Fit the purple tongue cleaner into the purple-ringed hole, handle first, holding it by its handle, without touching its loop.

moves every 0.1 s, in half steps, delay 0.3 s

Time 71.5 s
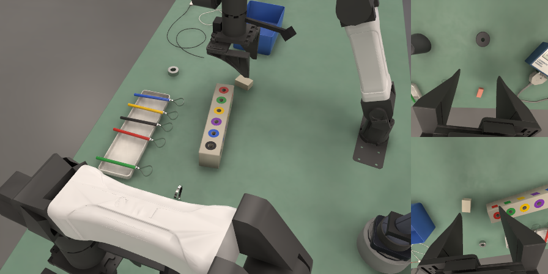C549 R526650437502600499460500408075 L467652301502600500460500408075

hold
R495498489499504502500
R486496471495510505495
R476492448489520507500
R466490426484528508496
R456490410482534509500
R451490405479538507496
R448490402476538504500
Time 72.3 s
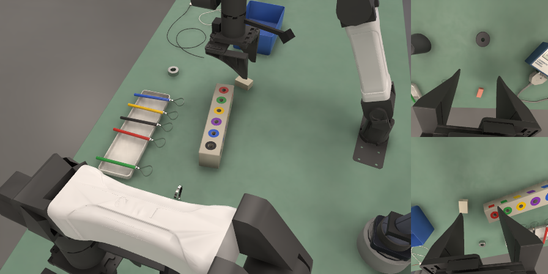C549 R524650433500600496455497411070 L467652301502600500460500408075

R448492402476538502496
R448496402475538498500
R448498402474536496497
R446496402471536493500
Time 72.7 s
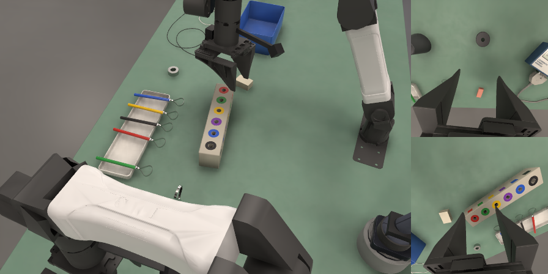C549 R515648416494598483436483425058 L467652301502600500460500408075

R448496404471534491496
R450494401472534489500
R452494401472534487496
R452494401473532484500
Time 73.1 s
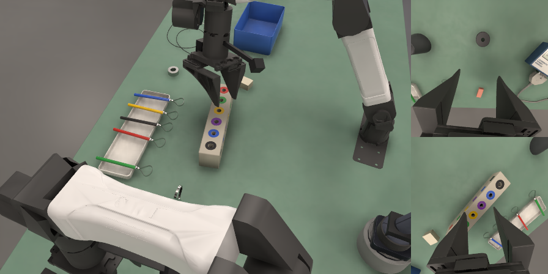C549 R507648402491595471423475442055 L467652301502600500460500408075

R452498401473532482496
R451500399472530478500
R454502400471528476497
R458504401473526474500
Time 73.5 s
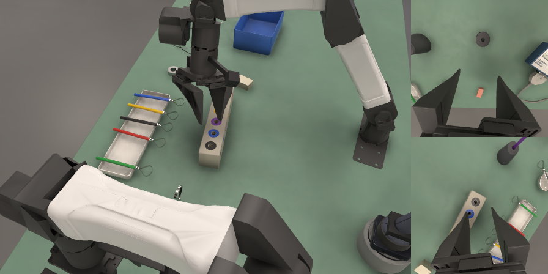C549 R498647383490589456410473466043 L467652301502600500460500408075

R464506402474526472497
R472510406474524472500
R479512412476520473500
R488512431482516478500
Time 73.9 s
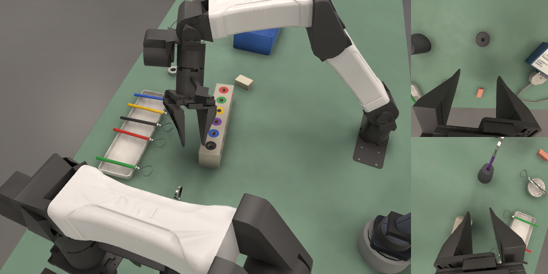C549 R491647369493583445403480484040 L467652301502600500460500408075

R495512448489510482500
R500512467493506487500
hold
hold
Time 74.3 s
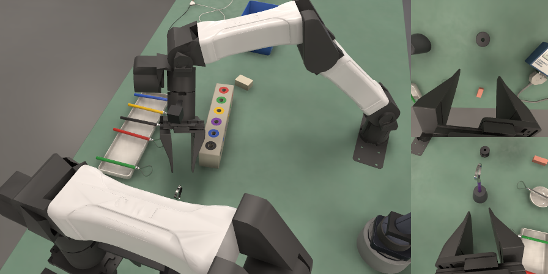C549 R487649353497575434400496499037 L467652301502600500460500408075

R501512496
hold
R499516490499500496500
R499524482498500494500
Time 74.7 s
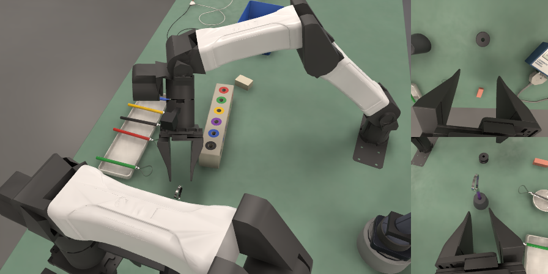C549 R486649351498574432400498501037 L467652301502600500460500408075

R500532467497500495500
R501536454497500495500
R502536446497500495500
R502532444496500493500
R504526451
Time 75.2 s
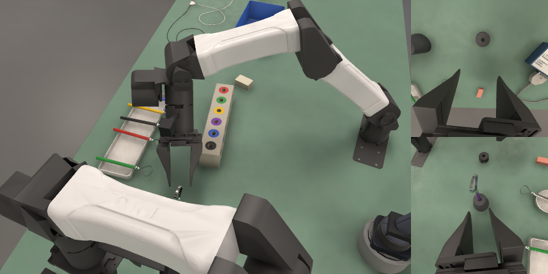C549 R486652348500573432400500501037 L467652301502600500460500408075

R503522462497500495500
R501514473
hold
hold
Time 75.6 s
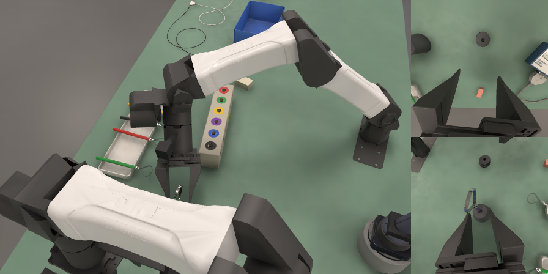C549 R486656339501572431400503501037 L467652301502600500460500408075

hold
R501506496499500498463
hold
hold
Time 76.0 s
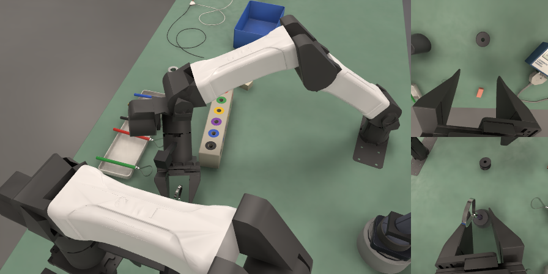C549 R486658336502571430400504501037 L467652301502600500460500408075

hold
R499502498
R501490498
R505474495
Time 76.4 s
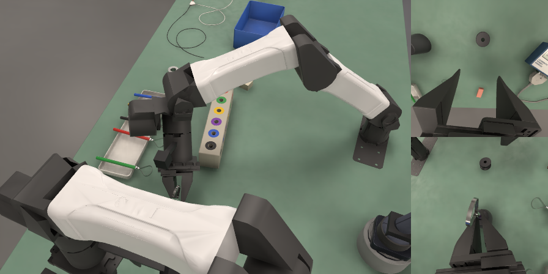C549 R486658336502571430400504501007 L467652301502600500460500408075

R503458497498500501500
R503442497
R503430497
R502424501500500500500
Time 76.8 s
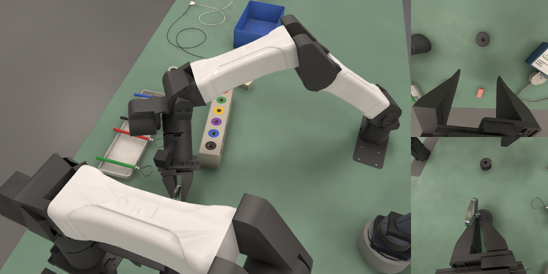C549 R486656336502571430400505501007 L467652301502600500460500408075

R506428515500504500500
R510440532500508500500
R516458562500514500500
R522470591501518502500
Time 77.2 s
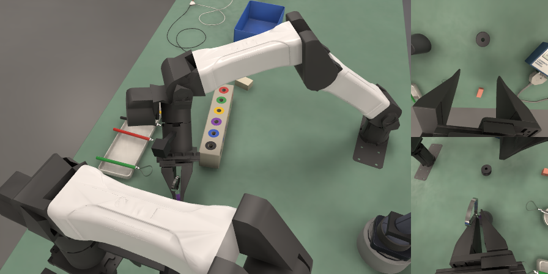C549 R486648337502572430400504502007 L467652301502600500460500408075

R526480607501520502500
R528484608499520502500
R532488607499520502500
R534492609498520501500
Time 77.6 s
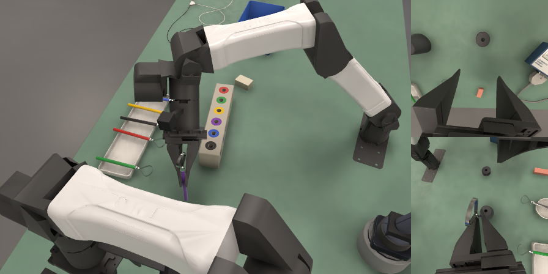C549 R489640348496572430401504510007 L467652301502600500460500408075

R534496609500520500500
R531498610499520502500
R530500608499520502500
R531504605498518501500
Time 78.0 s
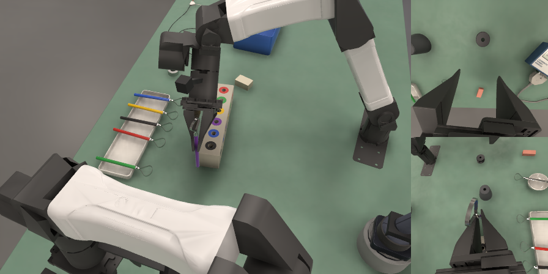C549 R495639367488572432403505522007 L467652301502600500460500408075

R529506598498518501500
R526506584498516501500
R520504561499512502500
R513500542499508502500
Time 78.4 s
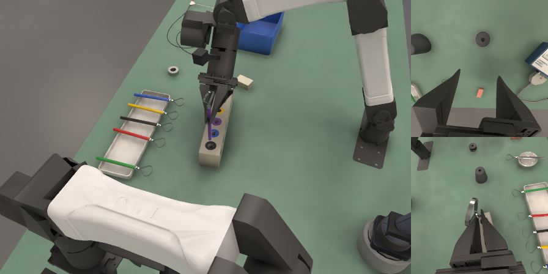C549 R500640386481572434406505533007 L467652301502600500460500408075

R508498523
hold
hold
R501494502
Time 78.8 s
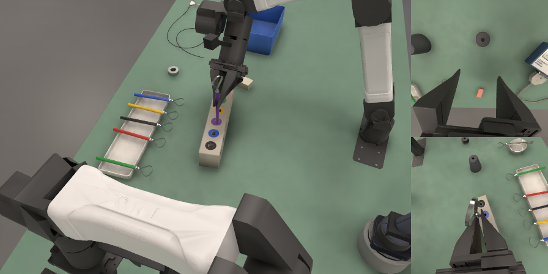C549 R504642396476573435408505539007 L467652301502600500460500408075

R500500515
R497508528501502502500
R495518530
R496526526501502502500
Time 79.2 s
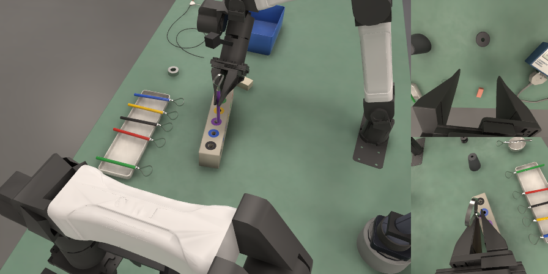C549 R504642398476573436408505540007 L467652301502600500460500408075

R498526515
R498522507
R498522501
R501522502
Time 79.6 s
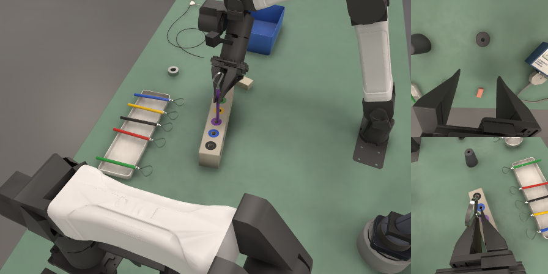C549 R504646402475573436409504541007 L467652301502600500460500408075

R501524504
R500524500
hold
hold
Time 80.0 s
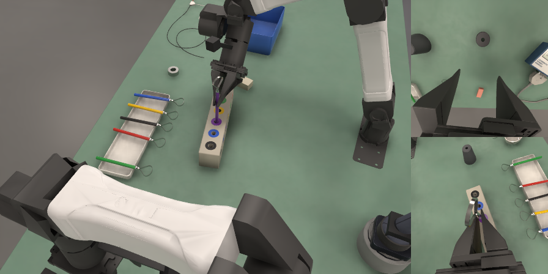C549 R503649402474573436409503541007 L467652301502600500460500408075

hold
R502518501
R502532499
R502544499
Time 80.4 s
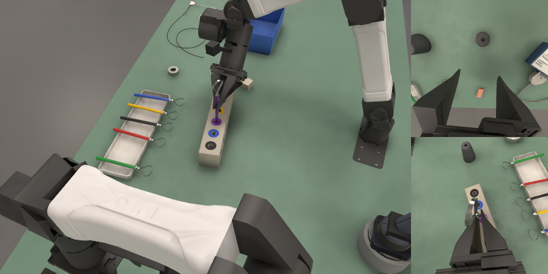C549 R503651402474573436409503541007 L467652301502600500460500408075

R502546501
R502538499
R504528499
R502518499
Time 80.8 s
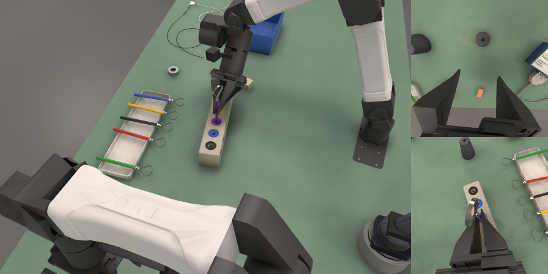C549 R503656402474573436409503541007 L467652301502600500460500408075

hold
hold
R502510501499500498529
hold
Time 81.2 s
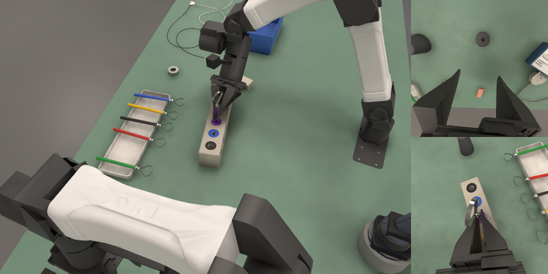C549 R503659402474573436409503541007 L467652301502600500460500408075

hold
hold
R504502509
R508494523500500500500
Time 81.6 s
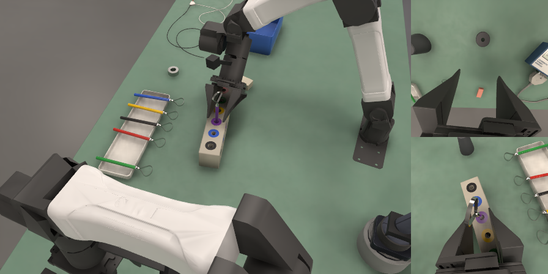C549 R504659402474573436409503541036 L467652301502600500460500408075

R513482544
R520472567
R524462583
R529456589
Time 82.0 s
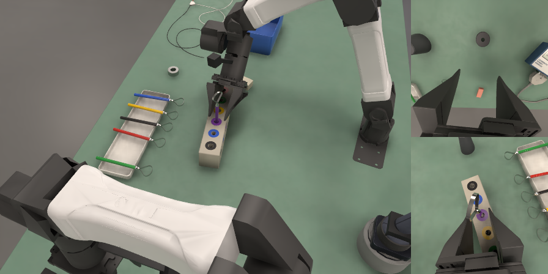C549 R505658405475573436409503540036 L467652301502600500460500408075

R527458580502500499500
R523464564
R515476544
hold
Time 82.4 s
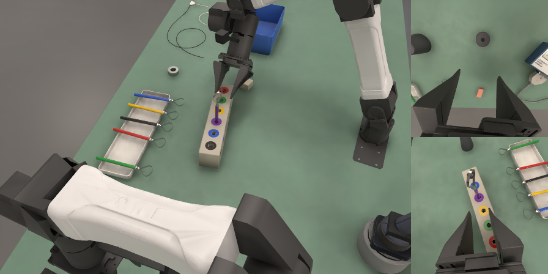C549 R510652419474573437409503541036 L467652301502600500460500408075

R505496511
hold
hold
hold
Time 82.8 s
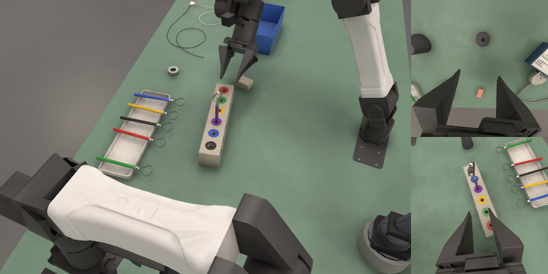C549 R512648424474573437409503541036 L467652301502600500460500408075

hold
hold
hold
hold
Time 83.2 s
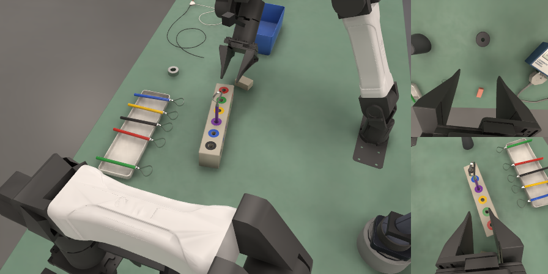C549 R512648424474573437409503541036 L467652301502600500460500408075

hold
hold
hold
hold
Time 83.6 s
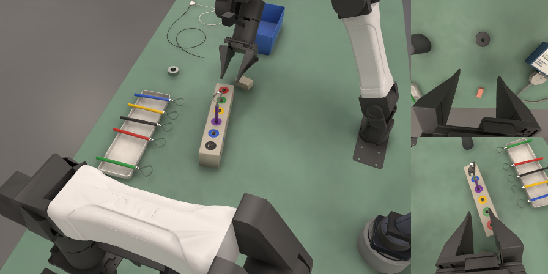C549 R512648424474573437409503541036 L467652301502600500460500408075

done
